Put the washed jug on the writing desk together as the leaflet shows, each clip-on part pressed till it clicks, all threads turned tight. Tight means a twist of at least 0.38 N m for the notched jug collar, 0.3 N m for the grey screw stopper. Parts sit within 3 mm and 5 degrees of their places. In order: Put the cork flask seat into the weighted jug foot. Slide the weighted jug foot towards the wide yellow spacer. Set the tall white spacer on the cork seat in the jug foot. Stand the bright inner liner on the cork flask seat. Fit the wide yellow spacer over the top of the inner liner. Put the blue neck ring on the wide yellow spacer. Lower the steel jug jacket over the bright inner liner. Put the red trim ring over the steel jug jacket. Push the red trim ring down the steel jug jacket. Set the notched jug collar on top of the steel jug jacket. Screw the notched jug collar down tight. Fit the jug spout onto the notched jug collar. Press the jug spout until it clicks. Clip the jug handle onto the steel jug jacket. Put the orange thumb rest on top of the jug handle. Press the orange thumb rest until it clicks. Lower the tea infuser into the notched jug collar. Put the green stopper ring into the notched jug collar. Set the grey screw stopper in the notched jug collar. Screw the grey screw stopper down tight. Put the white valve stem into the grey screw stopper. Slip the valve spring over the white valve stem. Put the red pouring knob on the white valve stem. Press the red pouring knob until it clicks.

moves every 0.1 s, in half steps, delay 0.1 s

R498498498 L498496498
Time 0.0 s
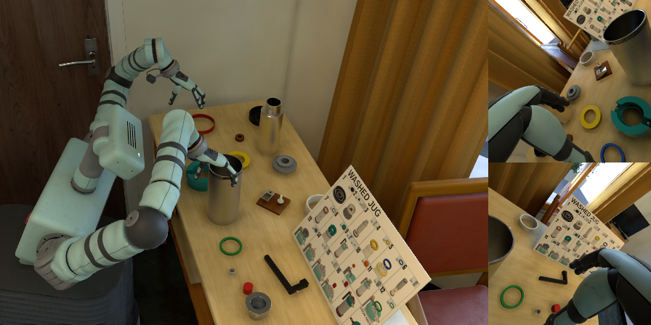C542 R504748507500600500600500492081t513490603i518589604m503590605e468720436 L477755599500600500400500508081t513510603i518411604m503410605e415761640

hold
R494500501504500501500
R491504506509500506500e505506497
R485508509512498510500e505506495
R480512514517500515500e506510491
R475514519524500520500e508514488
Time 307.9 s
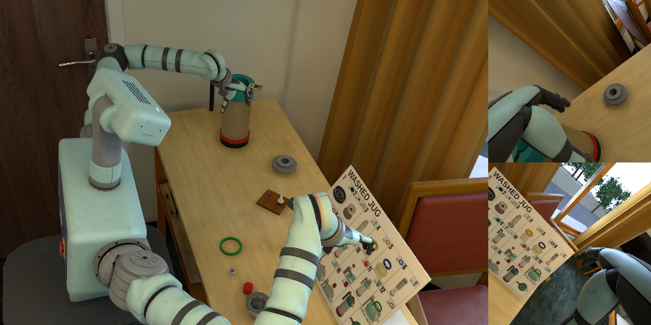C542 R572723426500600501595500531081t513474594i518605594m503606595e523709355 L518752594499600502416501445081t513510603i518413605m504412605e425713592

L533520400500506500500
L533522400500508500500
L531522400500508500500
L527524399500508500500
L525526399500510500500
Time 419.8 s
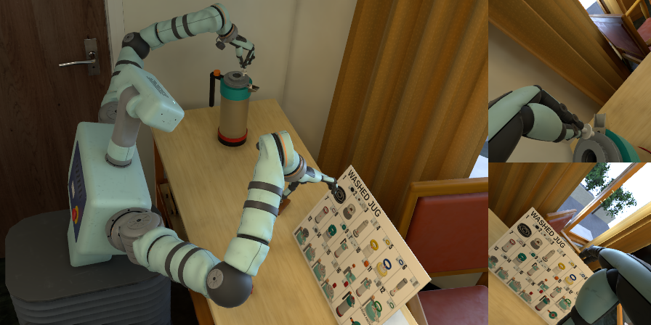C542 R557722469500600500595500532081t512468589i518610590m503610591e513719402 L521735636503600504404504473000t511464605i519460605m506453606e431725634

L482518524
L493522507500498500500t501494498
L498514500
hold
hold
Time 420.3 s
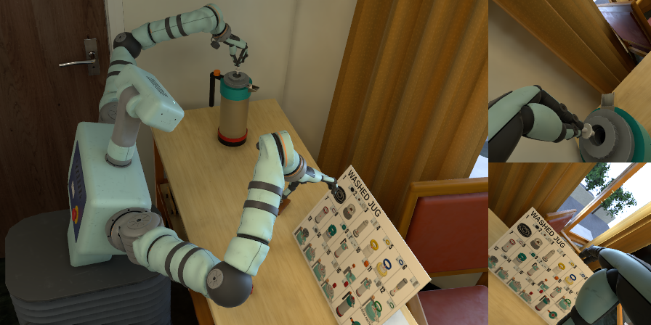C542 R557722469500600500595500532081t512468589i518610590m503610591e513719402 L517740643503600505405504469000t512463605i519460605m506452606e425726635

hold
hold
hold
L499498496
hold
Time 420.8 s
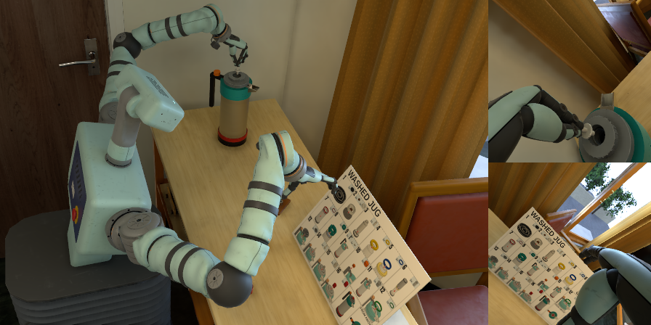C542 R557722469500600500595500532081t512468589i518610590m503610591e513719402 L517740642503600505405504469000t511463605i519460605m506452606e425726635

hold
L498496498
hold
L498496498502500500500
L495496495505500497500
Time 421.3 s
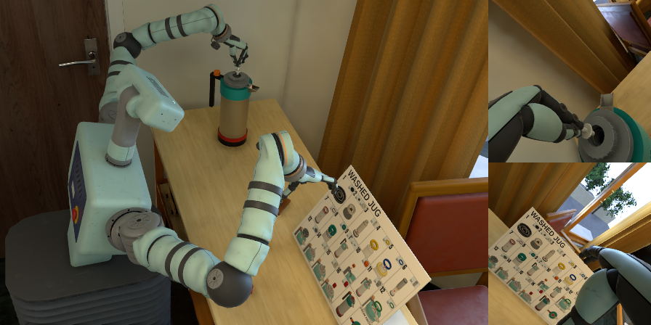C542 R557722469500600500595500532081t512468589i518610590m503610591e513719402 L517740642503600505405504469000t511463605i519460605m506452606e425726635

L492496491509500494500
L492496491511500494500
L493494493509498494500
L495496495505500495500
hold
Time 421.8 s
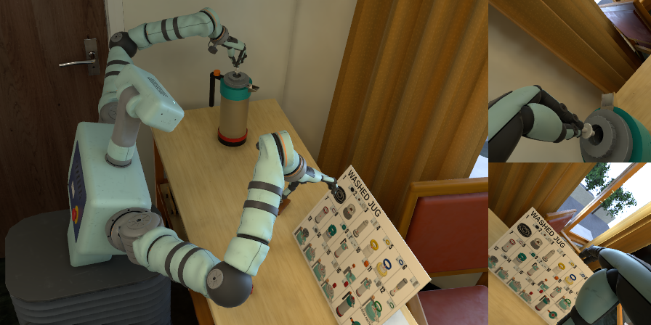C542 R557722469500600500595500532081t512468589i518610590m503610591e513719402 L516739641507599512406511469000t512463605i519460605m506452606e422725634

L498496498500500500500
hold
hold
L498498498
L498502498
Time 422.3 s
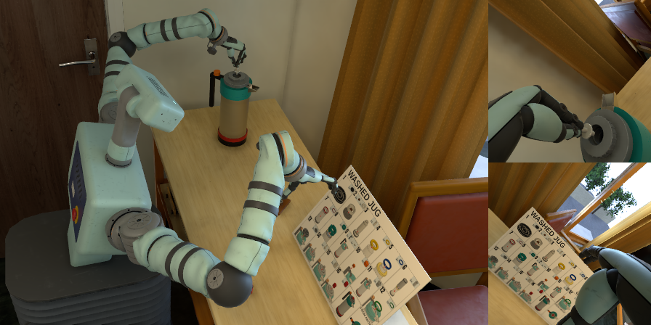C542 R557722469500600500595500532081t512468589i518610590m503610591e513719402 L516739641508599513406512469000t511463605i519460605m506452606e421725634

L498506500
L498508500
L496508499500500498500
L498508498
L498508498
